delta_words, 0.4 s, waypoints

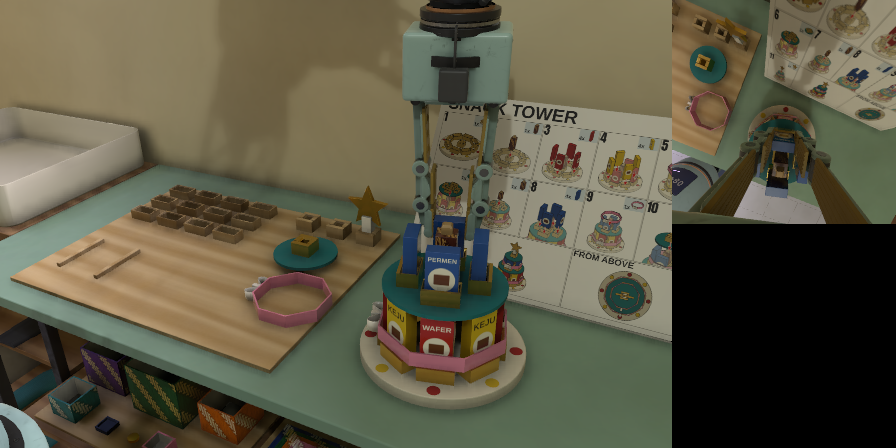R 135 371 742, 0 100 0, 97 0 -24, 39. Camera 551, -2 45 89, 100 4 0

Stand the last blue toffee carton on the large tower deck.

R left 1 down 2 tipaway 0 open 11
